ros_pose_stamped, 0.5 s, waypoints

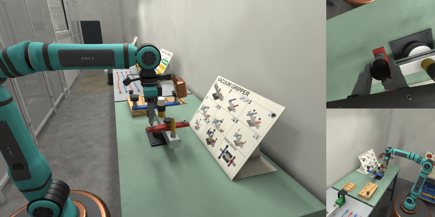R 470 -248 185, 0 0 -100, 50 87 0, 32. Camera 89 -813 513, 56 72 -41, 78 -62 -2
pose: {position: {x: 0.4697, y: -0.2480, z: 0.1848}, orientation: {x: -0.260, y: -0.966, z: -0.001, w: 0.001}}
gripper: {position: 0.0322}

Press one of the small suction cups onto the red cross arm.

pose: {position: {x: 0.4699, y: -0.2482, z: 0.1701}, orientation: {x: -0.261, y: -0.965, z: -0.001, w: 0.001}}
gripper: {position: 0.0000}
